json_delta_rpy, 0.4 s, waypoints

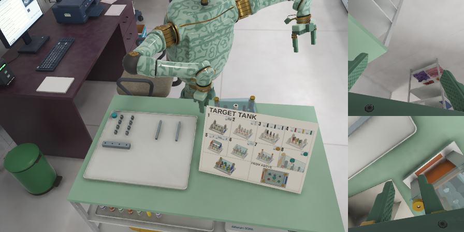R 437 -239 143, 2 1 -100, -51 86 0, 36. L 428 378 231, 38 0 -92, 0 100 0, 110. Base. Camera 1189 -738 1056, -62 28 -73, 49 87 -8

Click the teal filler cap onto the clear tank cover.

{"right": {"position": {"x": -0.1, "y": 0.1, "z": -0.2}, "rotation": {"roll": 0.3, "pitch": 0.4, "yaw": 0.3}}, "left": {"position": {"x": 0.5, "y": -0.4, "z": -0.3}, "rotation": {"roll": 0.2, "pitch": 0.4, "yaw": -0.3}}, "base": {"forward": 1.6, "left": 2.2, "turn_left": -1.3}}
